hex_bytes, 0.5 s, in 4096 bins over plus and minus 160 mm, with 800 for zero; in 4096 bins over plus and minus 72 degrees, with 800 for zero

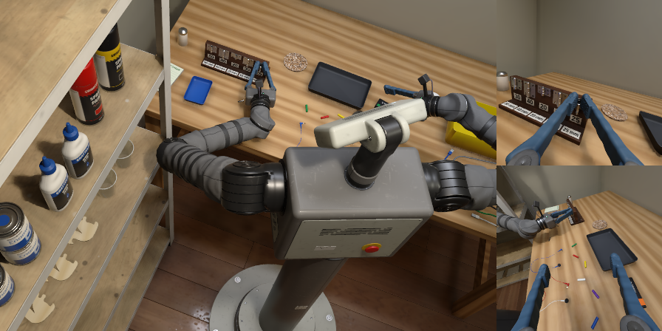R 576 1327 1042, -72 55 42, 52 2 86, 124. L 202 1410 1230, 3 3 100, 100 0 -3, 7. Camera 1495, 10 86 50, 99 -11 0

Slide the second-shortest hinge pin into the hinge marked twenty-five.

80280080280180080000099F7DD7CA8007E5805F0F
